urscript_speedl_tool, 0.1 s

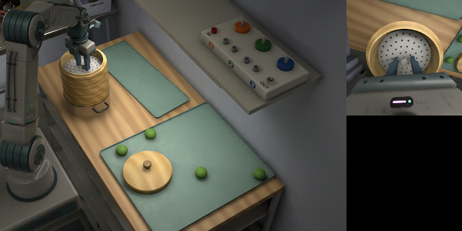R -321 1232 1387, -1 100 0, 82 1 -58, 34. Base. Camera 1442, 1 74 68, 100 -2 0

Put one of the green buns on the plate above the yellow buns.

speedl(in_tool([-0.040, 0.078, -0.146, 0.00, 0.00, 0.00]), a=5)
rq_move(176)
set_base([0.000, 0.000, 0.00])
